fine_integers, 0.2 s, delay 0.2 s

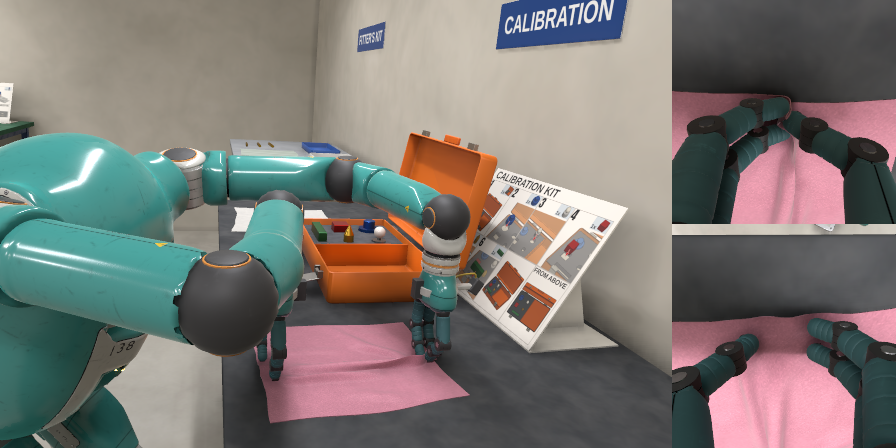R 366 0 17, -1 1 -100, -45 89 1, 39, tips 0 -29 145, 12 27 147, -12 27 147. L 602 108 16, -1 1 -100, 46 -89 -1, 0, tips 0 8 141, 12 -4 143, -12 -1 144. Base. Camera 592 -732 441, -18 95 -25, 98 20 7
36638,-3,1703,7238,-30510,-153,3894,0,-2938,14533,1151,2675,14663,-1151,2657,14654,60224,10783,1618,-30414,-7393,173,0,0,774,14109,1151,-406,14261,-1151,-93,14421,0,0,0

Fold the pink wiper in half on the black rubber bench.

36648,-29,1191,7221,-30466,-193,3368,0,-3118,14619,1151,2360,14616,-1151,1757,14688,60250,10756,1274,-30398,-7384,203,0,0,-1322,12868,1152,915,13517,-1151,2031,13198,1,13,0
